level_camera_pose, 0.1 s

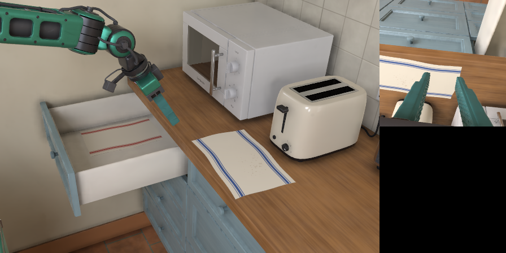R -43 590 1007, 45 87 20, -40 0 91, 45. Camera 1641, 1 53 85, 100 -2 0
R489647502545587520460500591045

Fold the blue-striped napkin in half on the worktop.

R502644497545587520460500592045
